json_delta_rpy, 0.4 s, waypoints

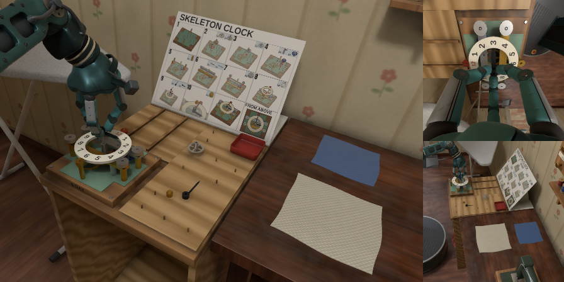R 375 202 879, 0 0 -100, -99 14 0, 11, tips 0 -13 152, 13 7 153, -12 7 152. Base. Camera 169 -356 1263, 56 59 -58, 76 -64 9

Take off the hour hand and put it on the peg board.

{"arm": {"position": {"x": 0.4, "y": 0.7, "z": 2.3}, "rotation": {"roll": 0.0, "pitch": 0.1, "yaw": 0.0}, "grip": 0.00, "thumb": {"thumb_x": 0.0, "thumb_y": 5.4, "thumb_z": -2.2}, "index": {"index_x": -7.0, "index_y": -5.0, "index_z": -4.0}, "middle": {"middle_x": 6.0, "middle_y": -4.0, "middle_z": -4.0}}, "base": {"forward": -0.1, "left": 0.0, "turn_left": 0.0}}
